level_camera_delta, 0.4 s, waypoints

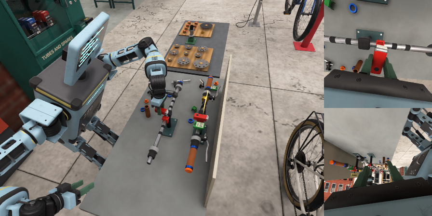R -363 758 312, 40 60 70, -92 25 31, 52. L -55 784 733, 1 100 0, -42 0 -91, 29. Base. Camera 987, -5 72 69, 100 6 0

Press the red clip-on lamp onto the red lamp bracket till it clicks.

R500500500 L502509495500484500471
